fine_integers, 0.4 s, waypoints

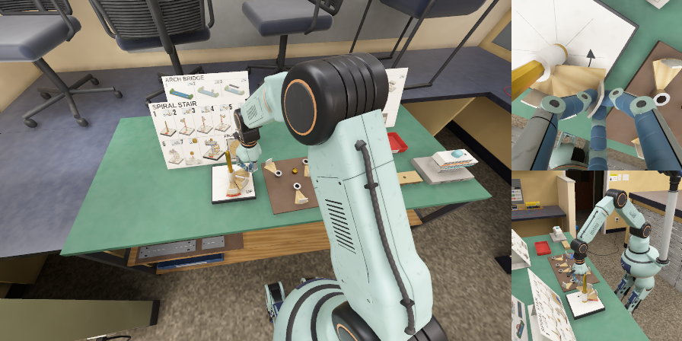R 498 170 107, -2 3 -100, -4 -100 -3, 0, tips 0 -7 146, 6 6 144, -5 6 145. Base. Camera 44 200 726, 58 -8 -81, -13 -99 0
49797,16953,10727,-31147,639,276,0,0,-667,14625,554,594,14441,-461,612,14532,0,0,0

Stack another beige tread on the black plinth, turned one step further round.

49786,16856,10747,-31143,629,262,0,0,-777,14628,658,597,14444,-569,615,14536,1,-5,-2
